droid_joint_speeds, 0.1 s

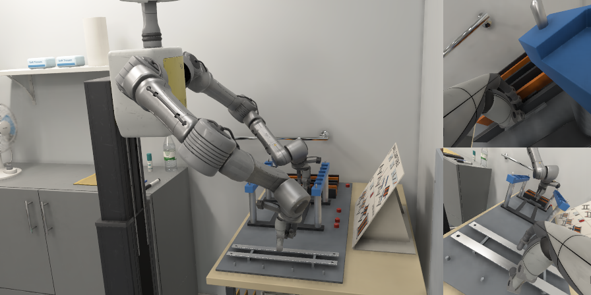R joints 49 54 -85 105 96 -35 -39, 464 -159 66, -20 2 -98, 7 100 1, 25, tips 14 19 124, 18 75 123, 7 47 80, -11 44 71. L joints 31 54 -70 97 28 -92 143, 531 431 45, 0 1 -100, -11 -99 -1, 3, tips 17 -40 134, 24 -59 135, 7 -59 135, -11 -58 132. Torso joints 905. Base. Camera 578 -1435 687, -21 95 -23, 98 20 -6

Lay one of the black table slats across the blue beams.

[-0.05, -0.07, -0.09, -0.11, -0.10, 0.13, 0.10, 0.78, 0.002, 0.012, 0.003, 0.000, 0.000, 0.000, 0.000, 0.000, 0.000, 0.000, 0.000, 0.000, 0.00, 0.00, 0.00, -0.01, 0.00, 0.01, 0.00, 1.00, 0.000, 0.000, 0.000, 0.000, 0.000, 0.000, 0.000, 0.000, 0.000, 0.000, 0.000, 0.000, 0.004, 0.000, 0.000, 0.00]
